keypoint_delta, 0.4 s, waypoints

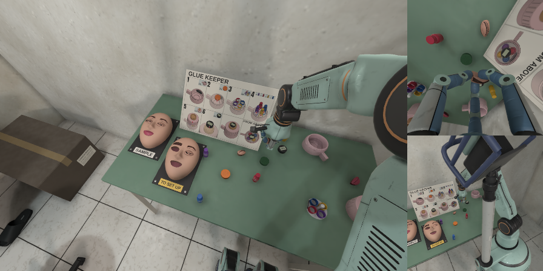R 264 581 375, 3 100 5, 37 -6 93, 14, tips 0 -14 146, 13 7 146, -13 7 147. Base. Camera 707, 0 82 58, 100 0 0

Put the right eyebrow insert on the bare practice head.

R385494509511499497483503474t500506498i494497497m507496497 B500500500
